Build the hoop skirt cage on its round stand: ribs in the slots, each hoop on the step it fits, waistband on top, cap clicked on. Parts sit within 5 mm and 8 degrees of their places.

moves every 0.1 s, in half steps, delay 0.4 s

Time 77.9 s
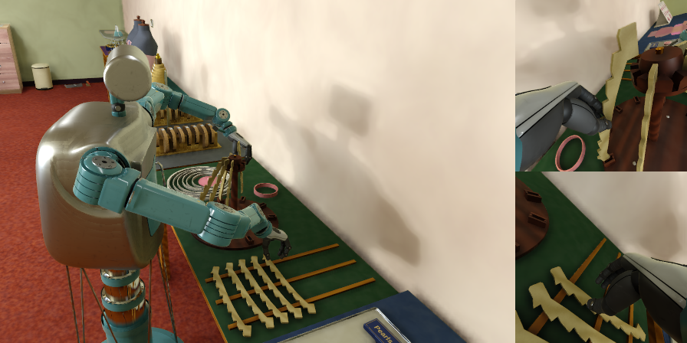C526 R524720530500600500591500542032t515523625i521570625m504570625e481639458 L489680637498593463402504517003t515462625i521444625m504444625e402611648

R499502498
hold
hold
R500502500
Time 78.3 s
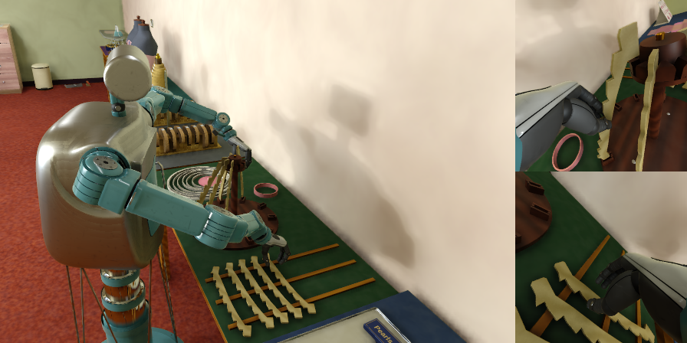C526 R524724530500600500591500542032t515523625i521570625m504570625e479641459 L489683637498593463402504517003t515462625i521444625m504444625e402613648

R500506500 L500500500500502500500
R500514500 L501500498500504500500
R500522500 L501502498500506500500
R500526500 L501506498
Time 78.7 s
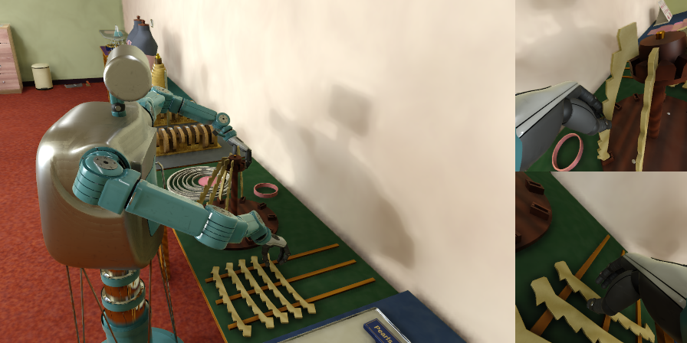C526 R524724530500600500591500542032t515523625i521570625m504570625e479641459 L489683637498593463402504517003t515462625i521444625m504444625e402614648

R502524499 L501508498502504499500
R500522500 L500510500
R500518500t500504500i500498500m500497500 L500512500
R501512502t500507500i500496500m500495500 L500516500
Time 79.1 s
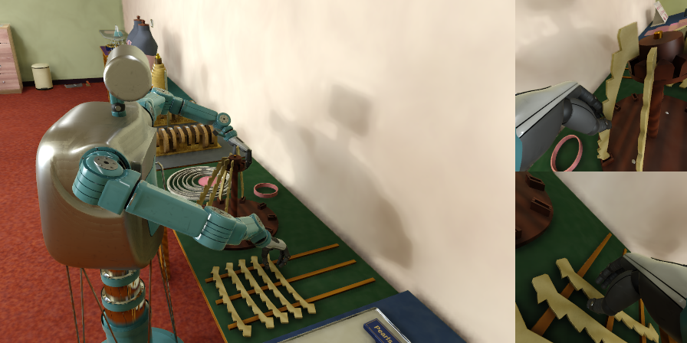C526 R524728530500600500591500542032t515523625i521570625m504570625e478644461 L489684637496593463402504520003t515462625i521444625m504444625e403616647

Ri500496500 L500518500
R500502500t500506500i500496500m500495500 L500516500
Rt501500500i500496500m501500500 L499516498
Rt500501500i501500500m500499500 L500512500
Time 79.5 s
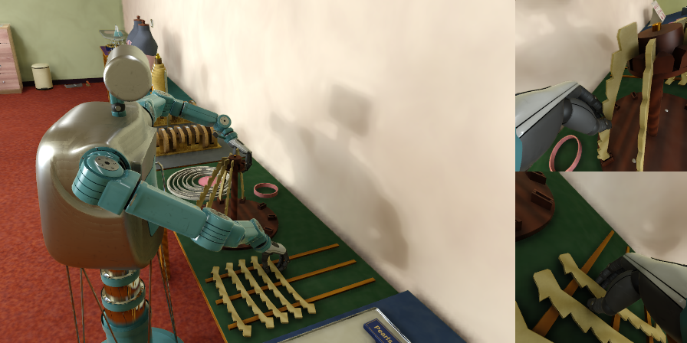C526 R524732530500600500591500542027t515526625i521568625m504568625e476646463 L489686637496593464402504521003t515462625i521444625m504444625e403618647

Rt501508498i500497499m500498499
Rt501515496i500493498m500495499 L500502500
Rt501518494i499490497m500494498
hold
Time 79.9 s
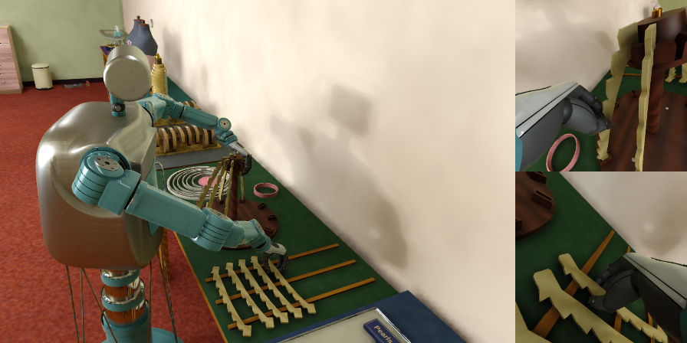C526 R524732530500600500591500542023t515528625i521565626m504566625e476646463 L489690636496593464402504521003t515462625i521444625m504444625e404620647

Ri499489497m500493497
Lt500497499
R500496500 L500498500t500499500i500501500m500501500
R500490500 L501498502t500501500i500499500m500499500
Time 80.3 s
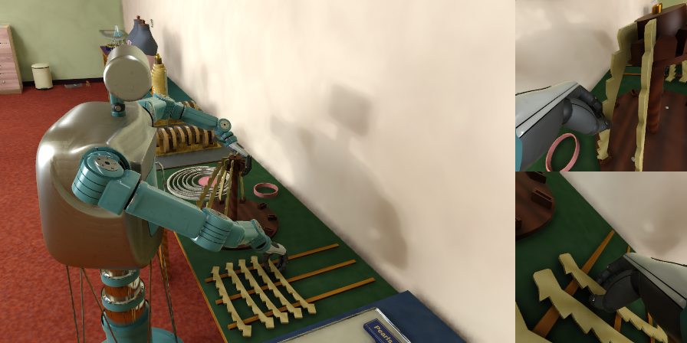C526 R524732530500600500591500542020t515531624i521565625m504566626e476646463 L489690636496593464402504521003t515462625i521444625m504444625e404621647

R500474500 L501496502t500501500i500498500m500498500
R498460501 L501496502t500502500i500498500m500497500
R500450500500498500500 L501492502t500503500i500497500m500497500
R498450501498496499500 L501488504t500506500i500494500m500495500
R493454504495490497500 L503470512i500496500m500495500
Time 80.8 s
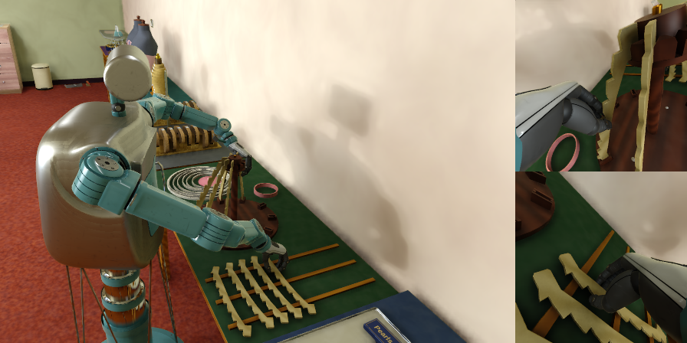C526 R524731530500600500591500542020t515530624i521565625m504565625e477644462 L489690637496593464402504521005t515463625i521443626m504444626e404620647

R487458506491486497500 L505454517t500503499i500497500
R483462507488482493500 L508440514
R482466509487478491500 L511434503501500502500
R480468510488478493500 L521428479502500506500
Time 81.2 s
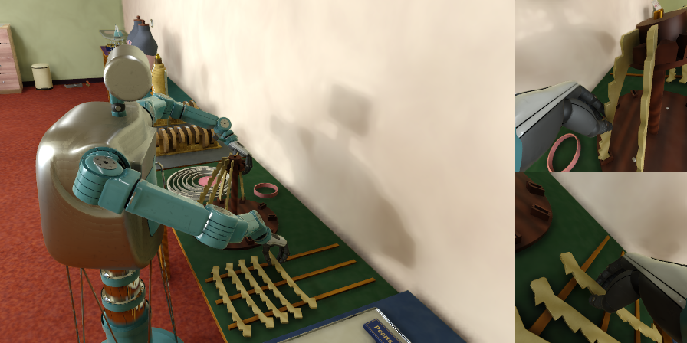C526 R524721530501600499590500544020t515530624i521565625m504565625e481638458 L489688637496593464402504521013t515467625i521439625m504439625e403619647

R480468510488478493500 L531426456500500508500
R481468508488478493500 L537422441501500510500
R481468508488478493500 L537422435501500510500
R482468509487478491500 L538420432503498510500
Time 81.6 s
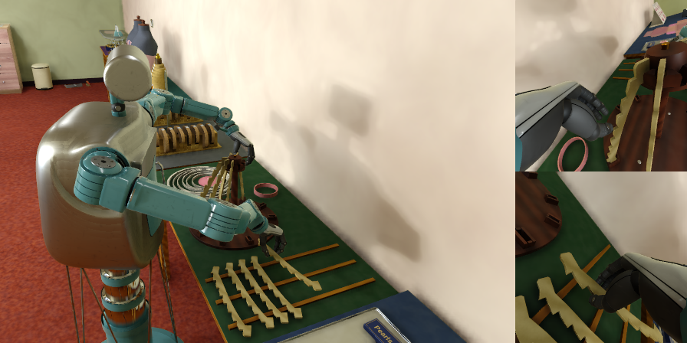C526 R520713531507599491583499556020t515530624i521565625m504565625e483632457 L491675639495593464402503521017t515469624i521437625m504437626e404614647

R480468510485476492500 L538420432503498510500
R479468508486478494500 L538422432501500510500
R479466508488478493500t500516495m501493498 L538422432501500510500
R482466509488478493500 L540420432501500510500
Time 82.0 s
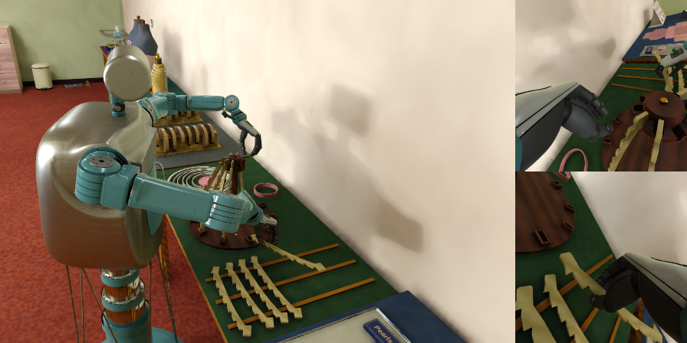C526 R517706533514598484572501569020t515530624i521565625m504565625e485626458 L499658626489593465402496521017t515469624i521437625m504437626e412620646

R481468508488478493500 L538420432501500512500e592480465
R479468508487478491500 L538422432501500512500
R479468508487478491500 L538420432503500510500
R479468508486478494500 L538420432503500510500
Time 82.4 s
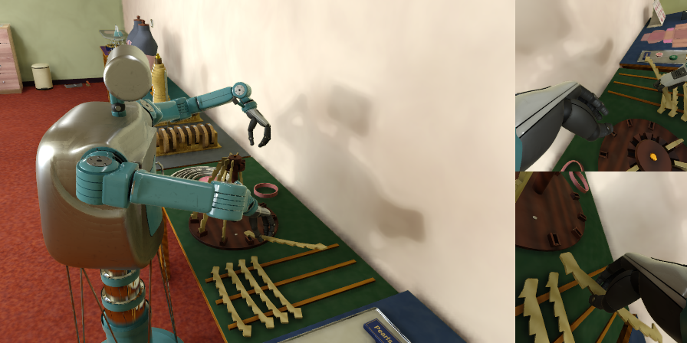C526 R513699535523595478560504580020t515530624i521565625m504565625e487619460 L507641612482592467403488520017t515469624i521437625m504437626e430622641

R481468508486478494500 L538420432503498510500
R479468508488478493500 L538422430503500510500
R479468508487478491500 L536424431503500510500e557424437
R481468508487478491500 L532436432505502509500e548424436
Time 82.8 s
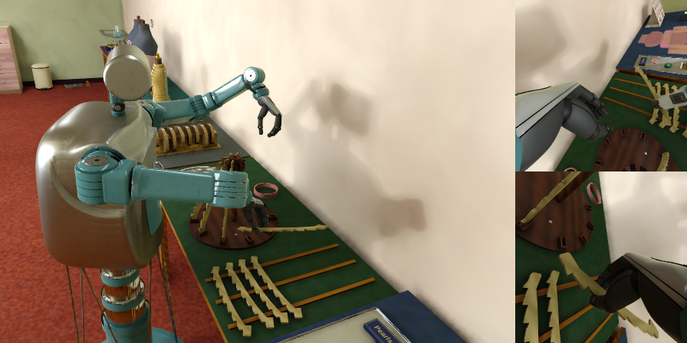C526 R509692536533591473546509588020t514530624i521564625m504566626e487612462 L515624598474591468404480520017t515469624i521437625m504437626e449614631

R481468508488478493500 L526456434507504510500e536432437
R479468508488478493500 L516498433515508510500e527458448
R479468508487478491500e496476507 L501534433522514510500e524488460
R481468506487478491500e499486502 L490562432526518511500e519502465
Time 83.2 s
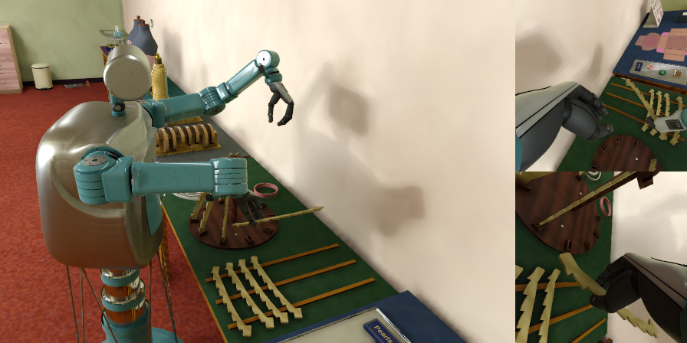C526 R505685538543585471532516593020t514530624i521564625m504566626e487604465 L523607583467589470406472519017t515469624i521437625m504437626e462599617

R481466508488478493500e499484502 L488572431528520510500e518504463
R481468506488478493500e499488502 L488576431529520512500e519502457
R479468506487478491500e499492502 L487576433529520512500e523506450
R481468506487478491500e497488505 L487578433529522512500e524514441
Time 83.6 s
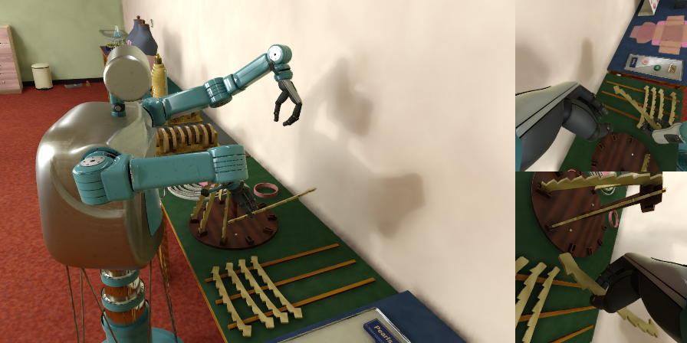C526 R501678539553580471517524596020t514530624i521564625m504566626e486599467 L524609569457589485411461522017t515469624i521437625m504437626e468594607

R481470506488480493500e497490505 L484578432529522512500e523512435
R483470507488480493500e499496502 L486572437526518511500e521506431
R483474505490482495500e499496502 L488562445524516510500e514508435
R488482503493488496500e500498500 L493542462516512506500
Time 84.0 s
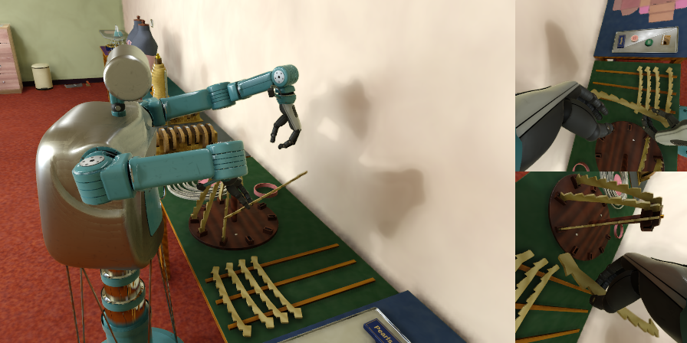C526 R497670541562574473503532595020t514530624i521564625m504566626e486597467 L521625556449585511418448526017t515469624i521437625m504437626e473596596

R495490504497494497500t503516496m500492497e501504498 L496522480509506502500
L498508492502502501500
hold
R500500500500500500500 L500500500
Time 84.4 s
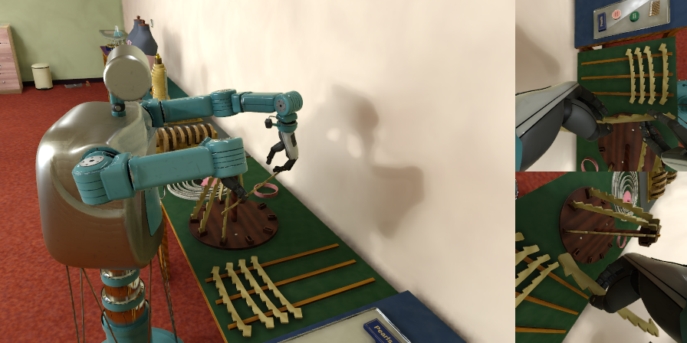C526 R494664542569569476492540591020t514530624i521564625m504566626e485596468 L518639544445577534427437525017t515469624i521437625m504437626e476597583

hold
hold
L499504502
L497510505497500503500
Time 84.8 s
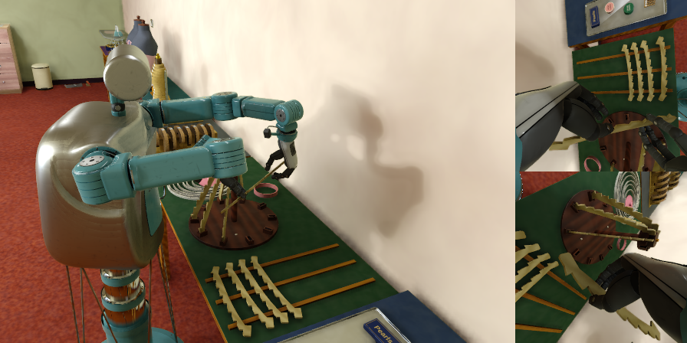C526 R493664542570568477491541591020t515530625i521564625m504565626e485596468 L518641542445575536428435525017t515469624i521437625m504437626e476598581

L491522513493502506500
L487532520490502509500
L481538522492500509500
L477536519496500507500
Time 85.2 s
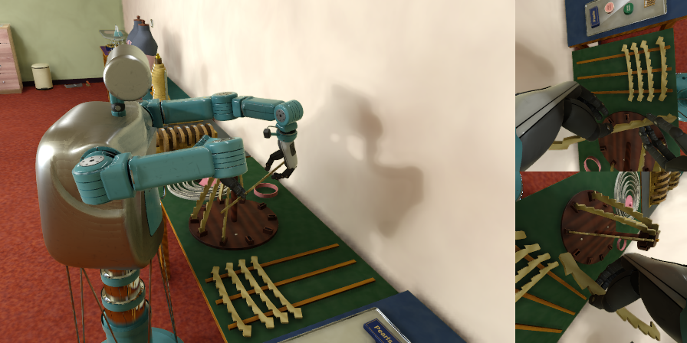C526 R493663542570568477490541591020t515530625i521564625m504565626e485596468 L517642543445575536428435525017t515469624i521437625m504437626e476598582

L475532516
L477526513498500501500t500498500i500503500m501503500
L484518509t500495500i500505500m501506500
L491510505i500505500
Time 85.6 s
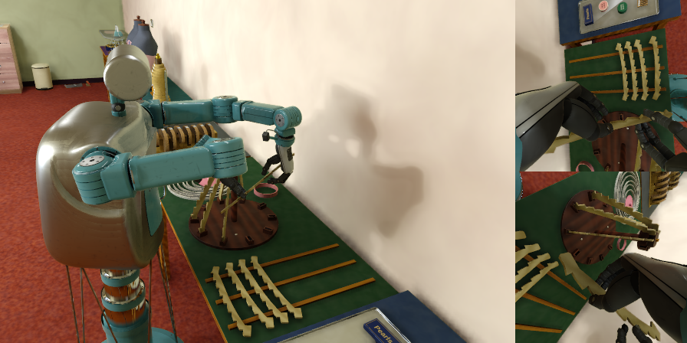C526 R493664542570568477490541591020t515530625i521564625m504565626e485596468 L514649547441574532432432529017t515469624i521437625m504437626e475604589

Lt500496500i500506500m500506500
Lt500496500i500506500m500506500
Lt500496500i500506500m500506500
R500500500 Lt500500499i500503500m500501500
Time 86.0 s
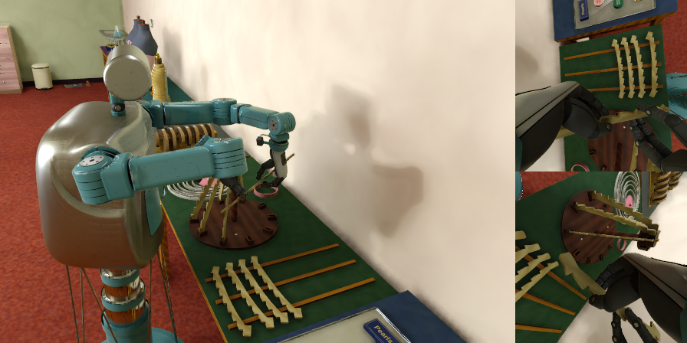C526 R493664542570568477490541591020t515530625i521564625m504565626e485596468 L510653549441574532433433530009t515466624i521441626m504441626e474607594

Lt500498499i500502499m500500499
hold
Rt501512497i500493498m500494498
Rt500504499i500497499m500498499 Li500501499
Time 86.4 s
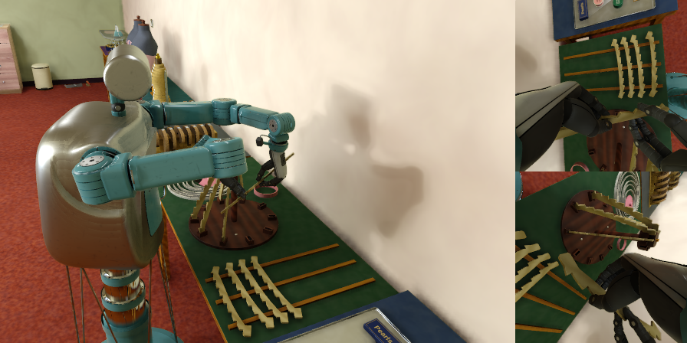C526 R493664542570568477490541591020t515530625i521564625m504565626e485596468 L510653549440574532433433530003t515464625i521446626m504446626e474607594

R498498501t500499500i500501500m500501500
Rt500499500m500502500
R496498501t500499500i500502500m500502500
R494496502t500498500i500502500m500502500e501506502
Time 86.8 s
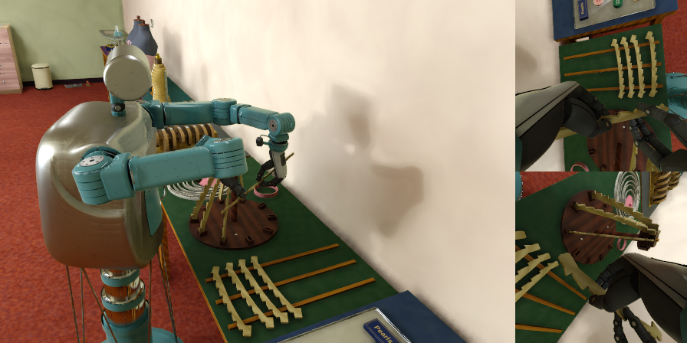C526 R493664542570568477491541591020t515529625i521564625m504565626e485596468 L510653549440574532433433530004t515464624i522446626m504445625e474607594

R490490503t500494500i500506500m500505500e502512499
R481480506t500490500i500510500m500508500e501516504
R472470504t501498499i500501500m500500499e501516504
R478466488507504502500t501500499i500499500m500499499 L495498506498502501500
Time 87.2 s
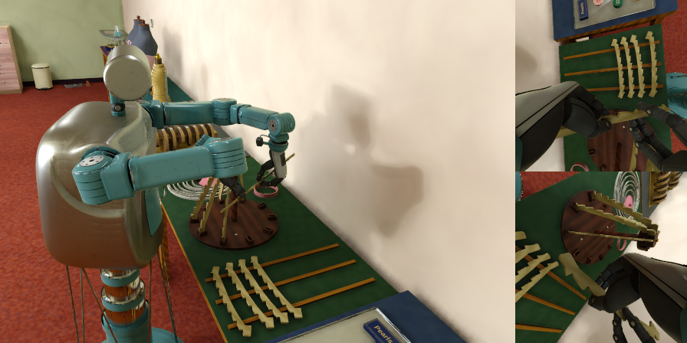C526 R493663542570568477491541591025t515527625i521567625m504568626e485596468 L510653549440574532433433530004t515464624i522446625m504445626e474607594

R494466466514510506500 L491494511496506499500
R516470441522516510500t500501500 L477488521493514496500
R529474423527520513500e504490386 L463482532488522493500
R535476415529520512500e494486373 L454476543483528491500
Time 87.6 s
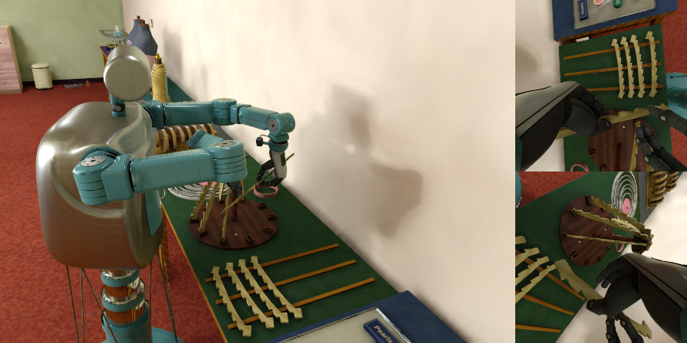C526 R488657542569569478491539592034t515522624i521571625m504571625e486599467 L510653549441574532433433531004t515464624i522446625m504445626e474607595

R537478412529520512500e483500365 L450472548480530489500
R537478412529522512500e473512364 L448472551481532491500
R539478412529522512500 L450472550481532491500
R538478410529522512500 L450472550481532491500
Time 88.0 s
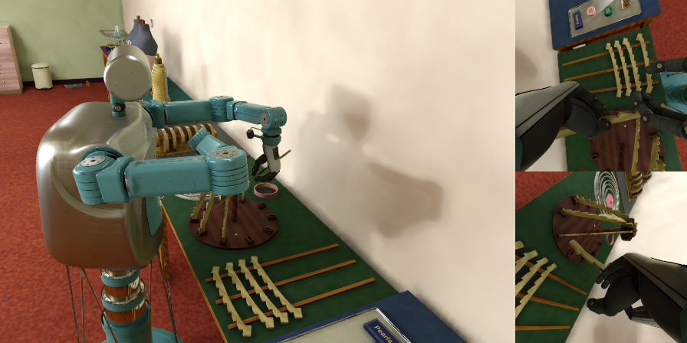C526 R493652527560578483501521598032t515523624i521571625m504571625e487597444 L503650556449580533435440546004t515464624i522446625m504445626e468607608

R538480410529520512500 L448474551481530491500
R538480410529520512500 L448472551481530491500
R539478412531522512500 L448472551481532491500
R537478412531522514500 L450474550481532491500
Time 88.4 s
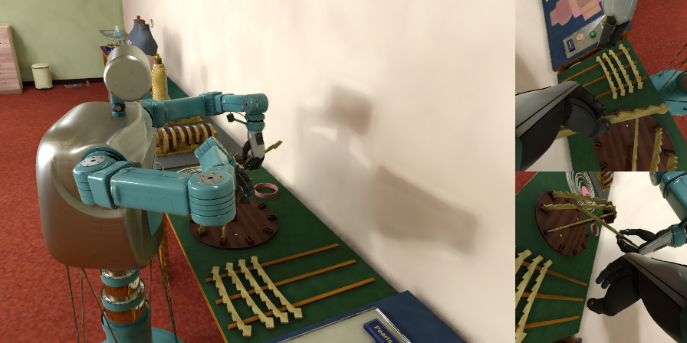C526 R500647509551586493515499599032t515523624i521571625m504571625e478600416 L493644567464588531445453569004t515464624i522446625m504445626e456608624

R537482414529520512500 L451474552481530491500
R533494428524520512500 L449474553481530491500
R527510450520522513500 L449474553481532491500
R519540492513522515500 L451474552481532491500
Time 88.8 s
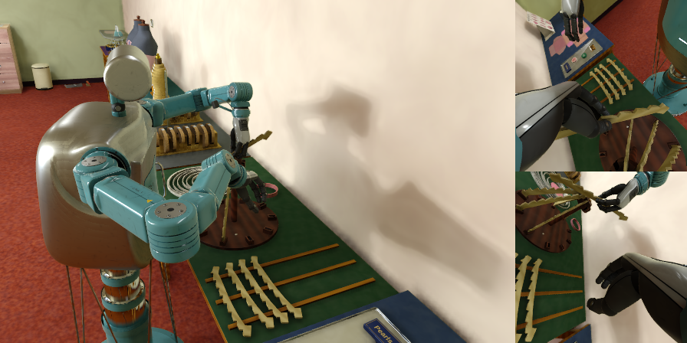C526 R508643490542591506531480593032t515523624i521571625m504571625e462604395 L482639577478594525460468586004t515464624i522446625m504445626e440609637

R509568531505522515500 L451476552481532491500
R503586553500522515500e560530547 L453482553483532491500
R501590560498522513500e562542555 L458494554483532491500t501497499m500502499
R500592563498522513500e560554564 L465522552485532486500
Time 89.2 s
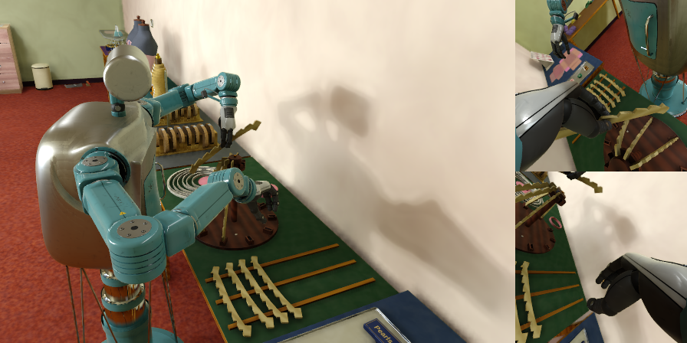C526 R514645480534593514548470583032t515523624i521571625m504571625e454607389 L471633588490599514479484596004t515464624i522446625m504445626e422608645

R500592563498524515500 L473554552487530483500
R500592563498522515500 L480576552491530482500
R500592563498522513500 L486588552492532479500
R499592561500522513500 L487592554491532478500
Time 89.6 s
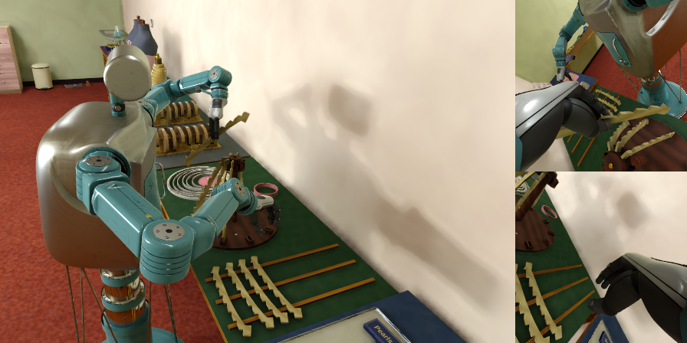C526 R514664492526596508563477574032t515523624i521571625m504571625e466616400 L463633599501600502501498600003t515464624i522446625m504445625e404605648

R499592561500522515500 L487594554491532478500
R499592561498522515500 L486592552491530478500e487508500
R502592562498522513500 L488590551491530478500
R501590560498520513500 L490582545492526481500
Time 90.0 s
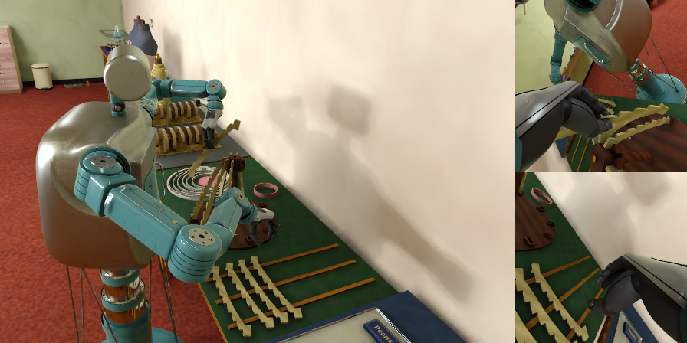C526 R513684505516599504577485562032t515523624i521571625m504571625e475630416 L460650609515599493524504597003t515464624i522445625m504446625e393602647

R499588554500518513500 L491574534494522485500
R499580540500514508500 L495560520497514490500
R499570525500510506500 L497546509
R501558512 L499536502
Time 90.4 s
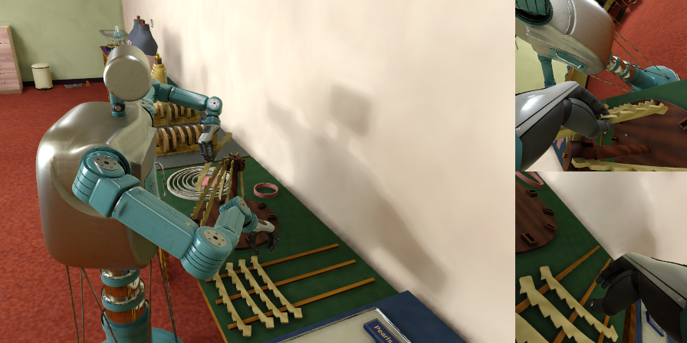C526 R513704518505600500587496549032t515523624i521571625m504571625e477642435 L457670620527594481544505590003t515464624i522445625m504446625e392604647

R501548504 L500530500
R500530500 L502520499
R499516498 L500510500
hold
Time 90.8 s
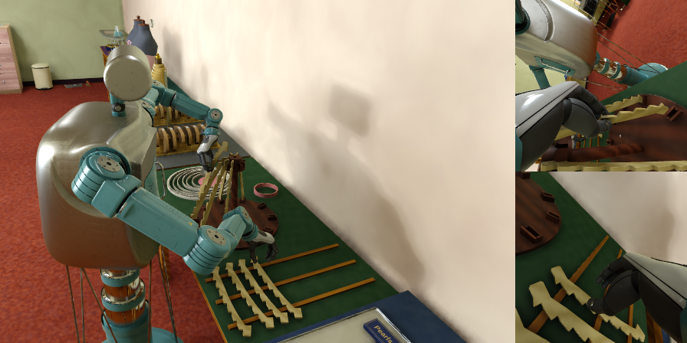C526 R513720525499600500591501542032t515523624i521571625m504571625e474650446 L457680622530593478549505587003t515464624i522445625m504446625e395606647

hold
L500500500499500498500
hold
hold
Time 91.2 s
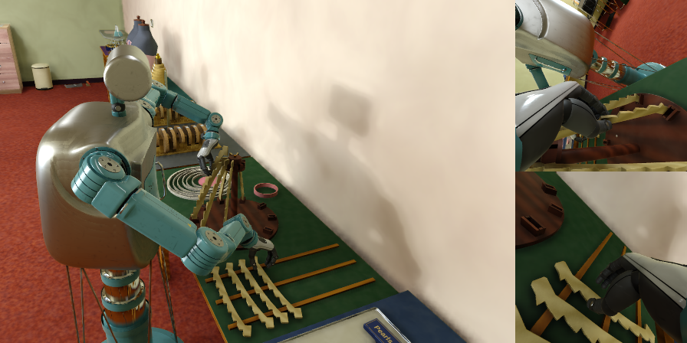C526 R513724525500600500591500542032t515523624i521571625m504571625e473651447 L457683622530593478549504587003t515464624i522445625m504446625e396607648

R500502500 L502500499
R500506500 L502500499501502502500
R501514502 L503504497502504501500
R500522500 L505506496502504501500
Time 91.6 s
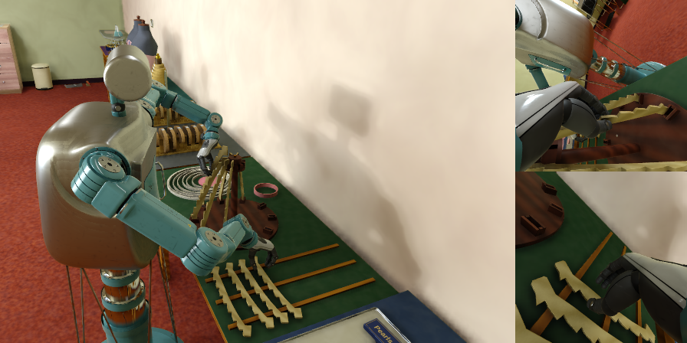C526 R513724525500600500591500542032t515523624i521571625m504571625e473651447 L457683622531593478549504587003t515464624i522445625m504446625e395607648

R500524500 L505510496501504502500
R500524500 L504512499
R500522500 L502514499
R500518500t500502500i500498500m500498500 L500514500502500499500
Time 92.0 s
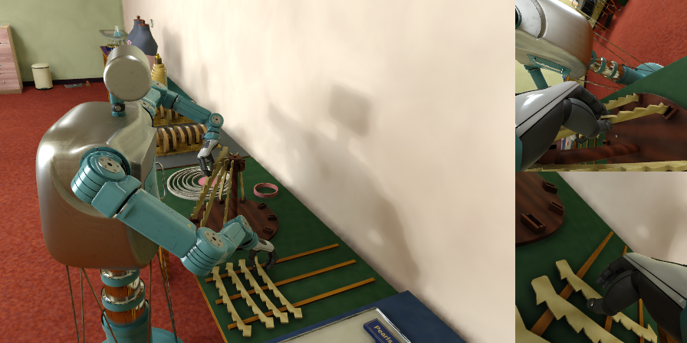C526 R513727525500600500591500542032t515523624i521571625m504571625e472653448 L457684622530593478551504586003t515464624i522445625m504446625e397608648

R500512500t500504500i500496500m500496500 L500514500
Ri500496500 L500514500
R500502500t500504500i500495500m500496500 L500516500
Rt500503500i500495500m500496500 L500516500
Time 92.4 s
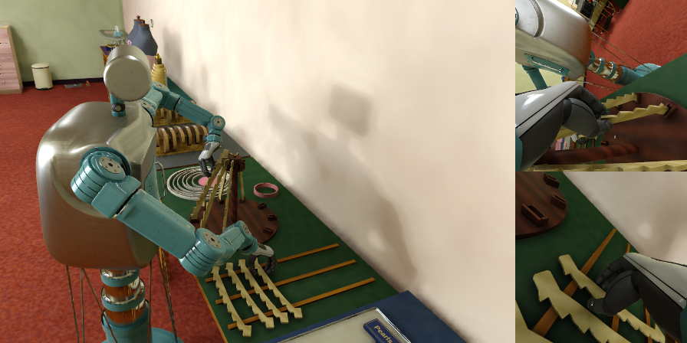C526 R513732525500600500591500542032t515524624i521570625m504570625e471654450 L458687622529593478552504585003t515464624i522445625m504446625e399609648

Rt500503500i500495500m500496500 L500510500
Rt499500500i500499500m500501500 L500504500
Rt500507499i500497499m500500499 L500502500
Rt501514497i500493498m500498499
